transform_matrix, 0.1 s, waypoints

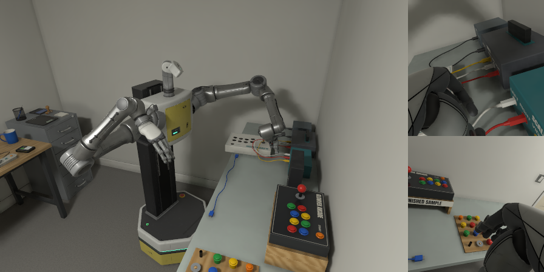R 381 -381 333, 18 18 -97, 94 -33 12, 104, tips 9 -10 133, 25 112 135, 7 113 135, -11 113 131. L 624 335 76, 31 15 -94, 41 -91 -1, 9, tips 17 -32 122, 18 -69 124, 7 -47 80, -11 -44 71. Base. Camera 1081 -1024 904, -53 71 -47, 80 60 -1
right matrix: 0.298 0.937 0.181 0.381 0.928 -0.329 0.176 -0.381 0.225 0.115 -0.968 0.333; gripper: 0.104; thumb: 0.009 -0.010 0.133; index: 0.025 0.112 0.135; middle: 0.007 0.113 0.135; ring: -0.011 0.113 0.131
left matrix: 0.860 0.406 0.310 0.624 0.377 -0.914 0.152 0.335 0.345 -0.014 -0.938 0.076; gripper: 0.009; thumb: 0.017 -0.032 0.122; index: 0.018 -0.069 0.124; middle: 0.007 -0.047 0.080; ring: -0.011 -0.044 0.071
base: 0.000 0.000 0.000

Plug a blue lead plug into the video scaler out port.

right matrix: 0.289 0.941 0.178 0.381 0.928 -0.321 0.189 -0.382 0.235 0.110 -0.966 0.333
left matrix: 0.746 0.606 0.277 0.585 0.550 -0.794 0.258 0.310 0.376 -0.040 -0.926 0.073; gripper: 0.016; thumb: 0.016 -0.027 0.122; index: 0.017 -0.074 0.124; ring: -0.011 -0.043 0.071
